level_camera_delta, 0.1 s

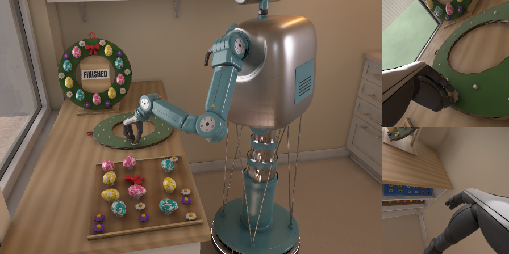R 125 517 1809, 0 100 0, -77 0 64, 96, tips 15 -12 123, 21 106 124, 4 106 125. L -249 682 1257, -1 100 0, 91 0 -41, 6, tips 14 -34 125, 25 -57 127, 6 -52 124. Base. Camera 719, 0 44 90, 100 1 0

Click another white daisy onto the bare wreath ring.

R500500500 L501509499500500500494t502490497i498508497m500501500 B500500500
